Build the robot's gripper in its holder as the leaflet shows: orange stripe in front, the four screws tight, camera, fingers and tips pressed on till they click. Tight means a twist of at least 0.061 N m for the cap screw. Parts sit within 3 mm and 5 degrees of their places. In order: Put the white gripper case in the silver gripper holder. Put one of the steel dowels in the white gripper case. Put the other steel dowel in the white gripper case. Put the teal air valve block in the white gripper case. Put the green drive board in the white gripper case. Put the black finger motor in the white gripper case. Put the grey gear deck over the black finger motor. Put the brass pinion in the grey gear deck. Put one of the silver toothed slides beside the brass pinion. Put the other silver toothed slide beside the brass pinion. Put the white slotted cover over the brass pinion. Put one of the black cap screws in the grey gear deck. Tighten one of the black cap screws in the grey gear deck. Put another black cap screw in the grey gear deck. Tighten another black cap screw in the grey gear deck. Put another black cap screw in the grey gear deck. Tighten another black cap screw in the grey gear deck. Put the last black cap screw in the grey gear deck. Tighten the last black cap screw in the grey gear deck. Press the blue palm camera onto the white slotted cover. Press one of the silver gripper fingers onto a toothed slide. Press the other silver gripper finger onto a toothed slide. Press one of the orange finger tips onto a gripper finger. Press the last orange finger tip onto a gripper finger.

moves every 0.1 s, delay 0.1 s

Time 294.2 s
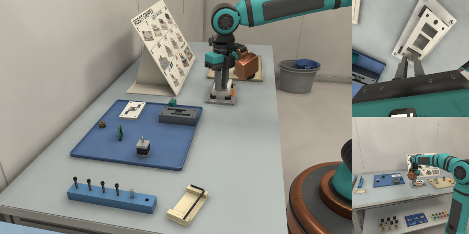C529 R535614503500600499584500554016

R501493500
R501486500
R499477496
R496471490
R489475477
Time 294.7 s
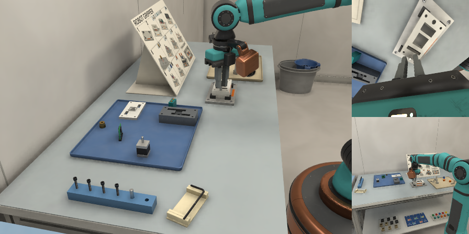C529 R535610503500600499584500554016

R481484463500500500514
R473493447
R466497435
R463499427
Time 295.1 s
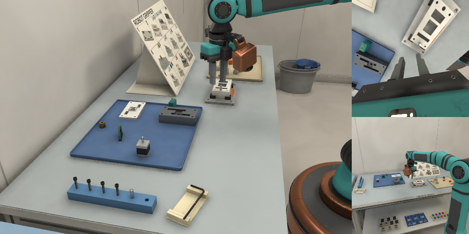C529 R531604494500600499584500554030

R462500424500500501500
R462500424
R462499424
R462499425
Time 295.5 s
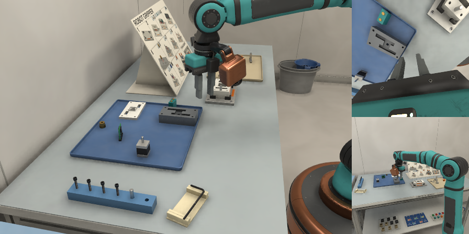C529 R517604465500600500585500553030

R462499425
R462499425
R462499424
R462499424499501500500
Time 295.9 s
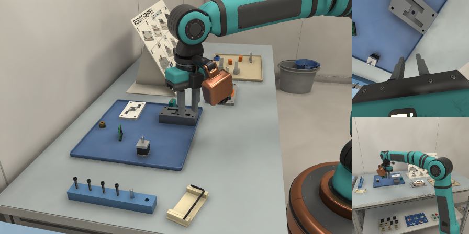C529 R504604438500600500585500553030

R462499424
R462500425
R462500425500500501500
R462500426
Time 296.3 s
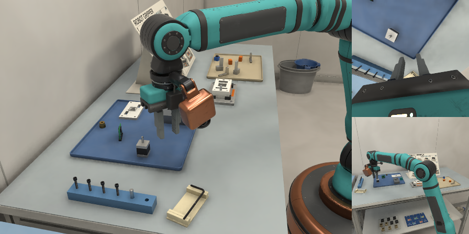C529 R493604415500600500585499553030

R464500429
R469504439
R476508452
R485510469
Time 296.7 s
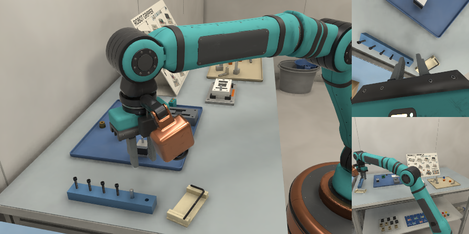C529 R480604386500600501585500553030

R491510484
R497506494
hold
hold
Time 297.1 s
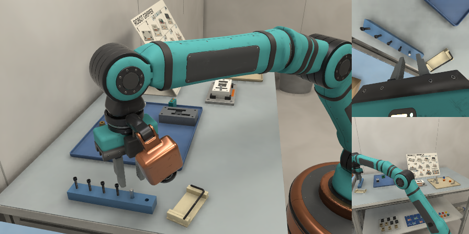C529 R475608377500600501585500553030

hold
R500502501
R500507501500501499500
R500514501
R500518500
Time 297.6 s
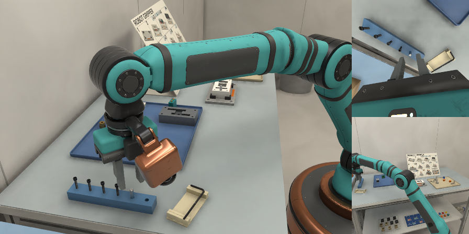C529 R475610377500600500585500553030

R501517500
R501512500
R501506501
R501502501500500501470
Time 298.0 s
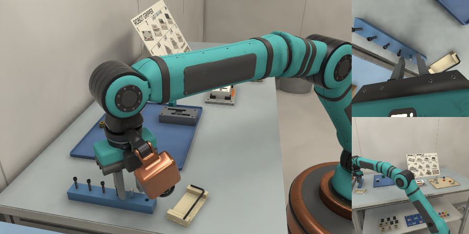C529 R475616377501600501585499552030

hold
hold
R502498500
hold
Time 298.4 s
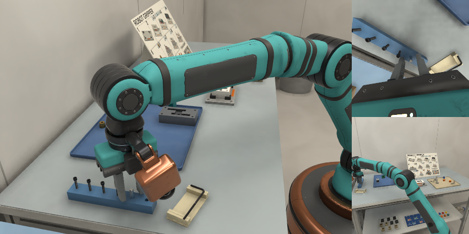C529 R475617377500600501585500552030

hold
hold
hold
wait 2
R501492500
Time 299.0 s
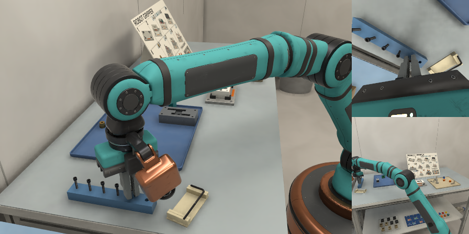C529 R475617377500600501585500552006

R501485500
R501471500
R502461501
R504458505
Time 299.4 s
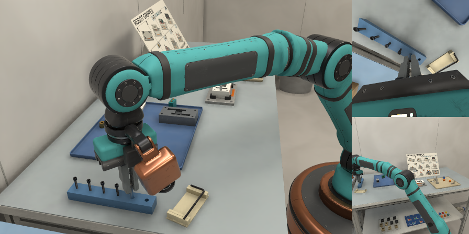C529 R475611377500600501585500552006

R507464512
R513476526
R520486540
R528493557
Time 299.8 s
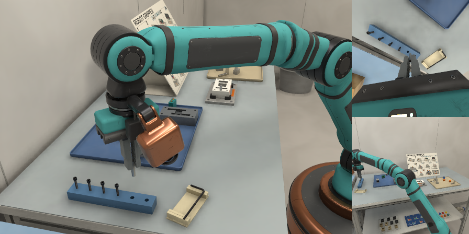C529 R477600382500600501585500552006

R534496567
R537498574
R538498575500499500500
R538498576
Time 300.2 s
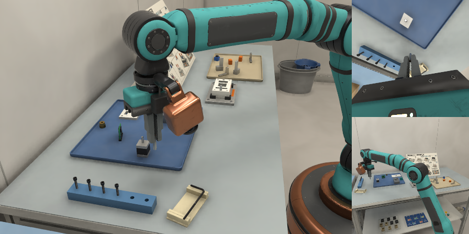C529 R487600406500600500585500552006

R538498575
R538498576
R538498576
R538497576
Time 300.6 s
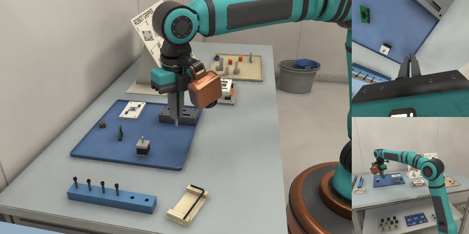C529 R498600429500600500585500553006

R538497576
R538498576
R538498576
R538498576
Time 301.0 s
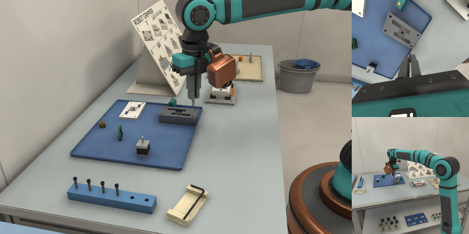C529 R511600460500600500585501553006

R537498576
R537498576
R537498576501499499500
R537497576
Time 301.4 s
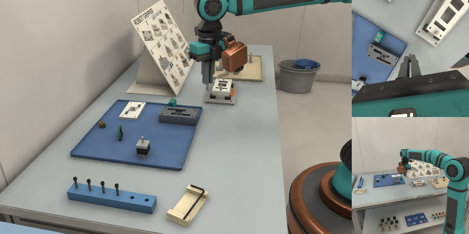C529 R523600487500600499585501553006

R537498575
R535498572
R532499566
R526505553
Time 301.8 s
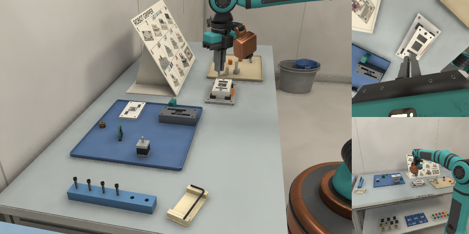C529 R533600510500600499584500554006

R519511538
R511514522
R504512510
R501507503
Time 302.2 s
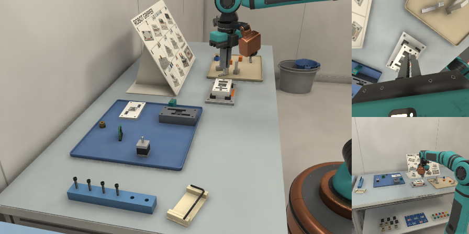C529 R540603526500600500584500554006

hold
hold
R501499500
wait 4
R501499499
hold
hold
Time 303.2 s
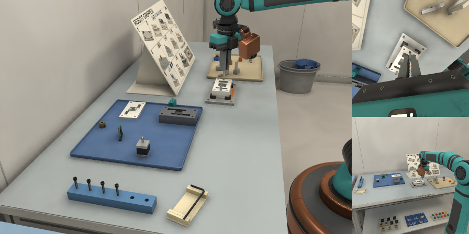C529 R540605526501600500584499554006

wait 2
R500501500500500501500
R500503500
R500505500499500501500
R501506500499500501500
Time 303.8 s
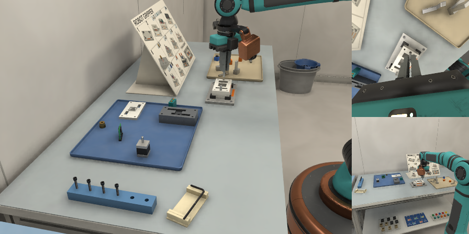C529 R540606526500600500584500554006

R501506500
R501506500
R501505500
R501505500
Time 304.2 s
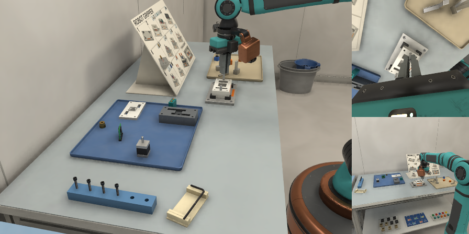C529 R540608526499600499584501554006

R501505500
R501507499
R501506499
R501505500
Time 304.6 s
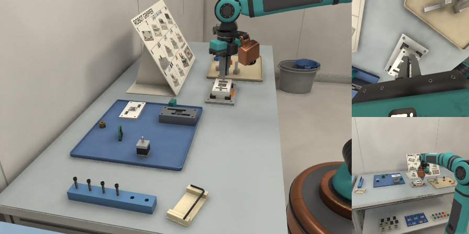C529 R540611526499600500584501554006

R501505500
R501506500
R501506500
R501505499
